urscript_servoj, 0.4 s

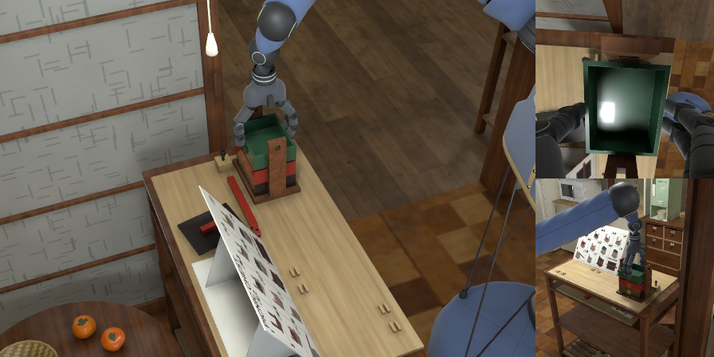R joints 121 34 -127 101 -67 21 -42, 796 -237 175, 0 1 -100, -97 -25 0, 115, tips 0 -70 177, 15 67 178, -15 67 178. Torso joints 640. Base. Camera 951 1257 1478, -8 -71 -70, -99 12 -1
servoj([2.1043, 0.5959, -2.2112, 1.7602, -1.1693, 0.3610, -0.7244])
rq_move(63)
set_thumb([0.000, -0.070, 0.177])
set_index([0.015, 0.067, 0.178])
set_middle([-0.015, 0.067, 0.178])
set_torso([0.640])
set_base([0.000, 0.000, 0.0000])

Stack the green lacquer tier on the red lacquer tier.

servoj([2.0959, 0.5963, -2.2111, 1.7609, -1.1644, 0.3521, -0.7229])
rq_move(89)
set_thumb([0.000, -0.054, 0.178])
set_index([0.015, 0.054, 0.179])
set_middle([-0.015, 0.054, 0.179])
set_base([0.000, 0.000, 0.0002])
